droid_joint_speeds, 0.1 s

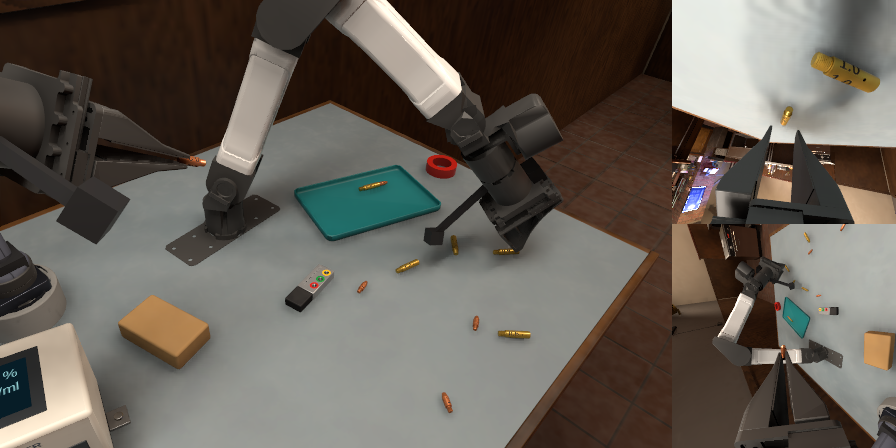R joints 52 -6 91 41 58 -117, 286 79 322, 1 86 -51, 10 -51 -86, 5. L joints -31 20 109 10 99 11, 449 555 29, 47 47 -75, -71 71 0, 30. Camera 584 -111 527, -46 64 -62, 79 62 5

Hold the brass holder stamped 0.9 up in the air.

[0.00, 0.00, 0.00, 0.00, 0.00, 0.00, 0.99, 0.00, 0.03, 0.00, -0.04, 0.00, 0.00, 0.59]
